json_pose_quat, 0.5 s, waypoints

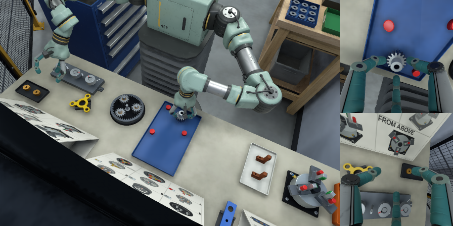R 523 -368 162, 56 -18 -81, -27 -96 3, 77, tips 0 -46 146, 40 23 146, -40 23 147. L 363 192 54, 0 0 -100, 81 -59 -1, 52, tips 0 34 146, 30 -17 146, -30 -17 146. Base. Camera 886 322 896, -50 -18 -85, -44 89 7
{"right": {"position": [0.523, -0.368, 0.162], "rotation": [0.055, 0.943, -0.125, 0.303], "gripper": 0.077, "thumb": [0.000, -0.046, 0.146], "index": [0.040, 0.023, 0.146], "middle": [-0.040, 0.023, 0.147]}, "left": {"position": [0.363, 0.192, 0.054], "rotation": [0.002, -0.892, -0.452, 0.001], "gripper": 0.052, "thumb": [0.000, 0.034, 0.146], "index": [0.030, -0.017, 0.146], "middle": [-0.030, -0.017, 0.146]}, "base": [0.000, 0.000, 0.000]}

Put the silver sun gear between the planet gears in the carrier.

{"right": {"position": [0.523, -0.368, 0.161], "rotation": [0.054, 0.943, -0.125, 0.303], "thumb": [0.000, -0.047, 0.146], "middle": [-0.040, 0.024, 0.147]}, "left": {"position": [0.363, 0.192, 0.043], "rotation": [0.001, -0.892, -0.452, 0.000], "gripper": 0.036, "thumb": [0.000, 0.024, 0.146], "index": [0.022, -0.013, 0.146], "middle": [-0.023, -0.014, 0.146]}}
